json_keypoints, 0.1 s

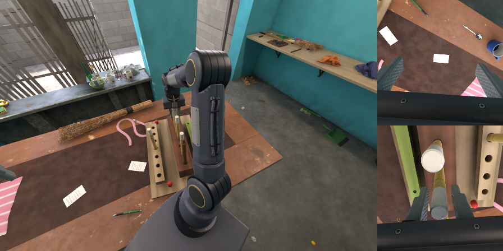R 441 -423 267, -1 1 -100, 56 83 0, 33. L 406 185 517, 0 0 -100, 0 100 0, 110. Base. Head -49 50. Camera 23 -59 829, 42 -48 -77, -75 -66 0
{"right": {"points": [441.6, -423.8, 386.9, 426.2, -445.0, 266.8, 455.9, -401.2, 266.9]}, "left": {"points": [406.3, 184.8, 637.4, 406.1, 249.8, 517.4, 406.1, 119.8, 517.4]}, "base": [0.0, 0.0, 0.000], "head": [-0.856, 0.874]}

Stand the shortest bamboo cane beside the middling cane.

{"right": {"points": [441.6, -424.2, 397.0, 423.6, -448.7, 276.9, 457.9, -398.3, 277.0]}, "left": {"points": [406.0, 184.9, 637.4, 405.9, 249.9, 517.4, 405.9, 119.9, 517.4]}, "base": [0.1, 0.1, 0.000]}
